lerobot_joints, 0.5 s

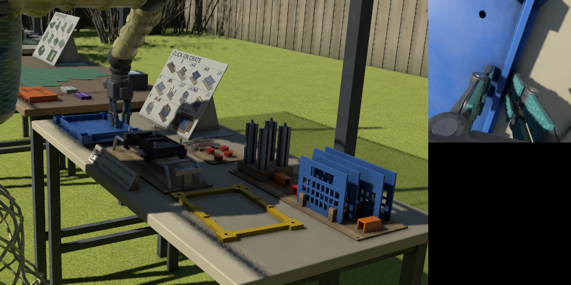R joints 93 -21 56 70 -73 -59 -8, 618 398 42, 0 -1 -100, 100 5 0, 28. Torso joints 704. Base. Camera -112 -1554 562, 48 83 -27, 87 -49 5
{"j1.pos": 93.2, "j2.pos": -20.9, "j3.pos": 55.6, "j4.pos": 69.9, "j5.pos": -73.4, "j6.pos": -58.8, "j7.pos": -7.9, "grip.pos": 25, "t1.pos": 704.3, "forward.pos": 0.0, "left.pos": 0.0, "turn_left.pos": 0.0}

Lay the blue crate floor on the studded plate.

{"j1.pos": 93.2, "j2.pos": -20.8, "j3.pos": 55.6, "j4.pos": 70.0, "j5.pos": -73.3, "j6.pos": -58.8, "j7.pos": -7.9, "grip.pos": 0, "t1.pos": 704.3, "forward.pos": 0.2, "left.pos": 0.0, "turn_left.pos": 0.0}
